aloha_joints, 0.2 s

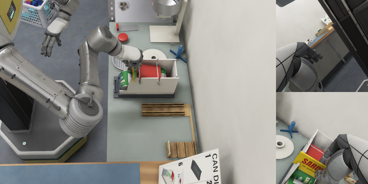R joints 57 43 -89 123 13 -86 105, 565 -85 189, 11 0 -99, 99 -5 11, 7, tips 16 33 134, 17 64 135, 7 49 69, -11 46 63. L joints -12 44 -40 136 83 -68 -72, 174 88 89, -19 -41 -89, 36 82 -45, 104, tips 9 10 133, 25 -112 135, 7 -113 135, -11 -113 131. Torso joints 819. Base. Camera 508 -772 1188, 6 49 -87, 100 -3 5
[-0.203, 0.765, -0.693, 2.366, 1.442, -1.187, -1.250, 1.00, 0.009, 0.010, 0.133, 0.025, -0.112, 0.135, 0.007, -0.113, 0.135, -0.011, -0.113, 0.131, 0.995, 0.758, -1.559, 2.141, 0.229, -1.498, 1.830, 0.07, 0.016, 0.033, 0.134, 0.017, 0.064, 0.135, 0.007, 0.049, 0.069, -0.011, 0.046, 0.063, 0.819, 0.000, 0.000, 0.000]

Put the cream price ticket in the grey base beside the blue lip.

[-0.203, 0.765, -0.693, 2.366, 1.442, -1.187, -1.250, 1.00, 0.009, 0.010, 0.133, 0.025, -0.112, 0.135, 0.006, -0.113, 0.135, -0.011, -0.113, 0.131, 0.997, 0.759, -1.557, 2.145, 0.231, -1.501, 1.830, 0.10, 0.015, 0.032, 0.134, 0.017, 0.069, 0.135, 0.007, 0.047, 0.076, -0.011, 0.045, 0.068, 0.819, 0.000, 0.000, 0.000]
